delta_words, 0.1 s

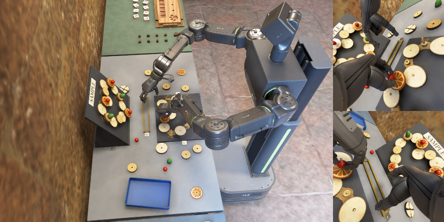R -80 1156 960, 0 100 0, -80 0 -60, 73, tips 13 -4 105, 20 82 105, 5 82 105, -9 34 55, -18 33 50. L -3 1187 864, 0 100 0, 90 0 -43, 12, tips 13 -25 104, 20 -51 105, 5 -50 105, -9 -36 47, -18 -35 42. Base. Camera 1259, 0 80 60, 100 -1 0

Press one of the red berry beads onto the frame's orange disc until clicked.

R right 0 open 1t500501500i500500501m500501501r500500500l500500500 L left 1 down 6 close 12t501483494i499507497m500510495r500500500l501501501
